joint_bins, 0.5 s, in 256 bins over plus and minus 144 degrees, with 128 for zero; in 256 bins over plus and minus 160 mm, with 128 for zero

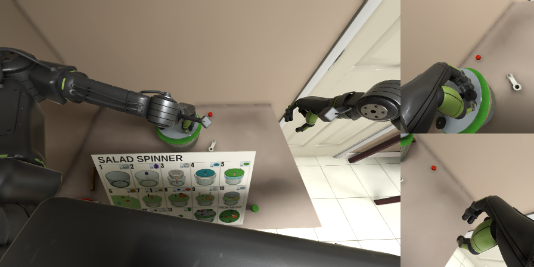R joints 93 74 -96 120 75 -53 24, 453 -267 197, -1 0 -100, 90 45 -1, 33, tips 15 23 124, 24 71 125, 7 70 125, -10 40 66, -21 39 60. L joints 96 42 -110 131 44 -74 93, 415 103 153, 1 0 -100, -99 14 -1, 18, tips 15 -28 124, 24 -61 125, 6 -61 125, -10 -43 56, -22 -42 51. Torso joints 448. Base. Head 9 56. Camera 93 10 604, 55 8 -83, 15 -99 0

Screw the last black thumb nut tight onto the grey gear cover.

128 128 128 128 128 128 128 88 128 128 128 128 128 128 128 128 128 128 128 128 128 128 128 127 128 128 128 127 128 128 8 129 127 127 128 128 128 128 128 128 128 128 128 128 128 128 128 128 128 128 128 128
